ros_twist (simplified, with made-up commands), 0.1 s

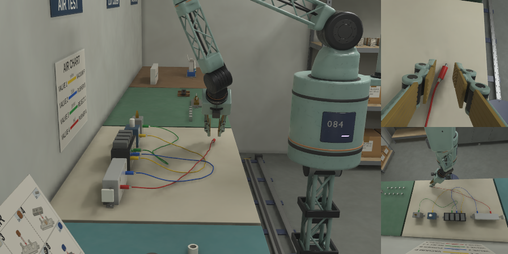R -184 -438 910, -61 3 -79, 4 100 0, 33. Base. Camera 1775 -592 1484, -96 2 -27, 2 100 2

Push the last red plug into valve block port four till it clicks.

twist: {linear: {x: -0.016, y: -0.012, z: -0.080}, angular: {x: 0.00, y: 0.01, z: -0.66}}
gripper: {position: 0.028}
cmd_vel: {linear: {x: 0.000, y: 0.000}, angular: {z: 0.00}}
